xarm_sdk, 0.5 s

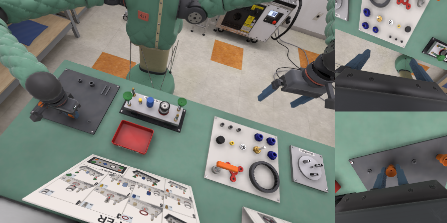R 777 -218 27, -1 -1 -100, -15 -99 1, 26. L 688 532 273, 0 0 -100, 0 -100 0, 110. Base. Camera 1011 140 678, -45 6 -89, -14 98 13
right.set_servo_cartesian([777.4, -217.9, 27.4, 179.6, 0.3, -8.7])
right.set_gripper_position(204)
left.set_servo_cartesian([688.1, 532.0, 272.7, 179.9, 0.1, 0.0])
left.set_gripper_position(850)
base.move(0.0, 0.0, 0.0)

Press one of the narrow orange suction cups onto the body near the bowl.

right.set_servo_cartesian([777.4, -212.1, 61.9, 179.6, 0.2, -8.7])
right.set_gripper_position(118)
left.set_servo_cartesian([688.2, 532.0, 272.6, 180.0, 0.1, 0.0])
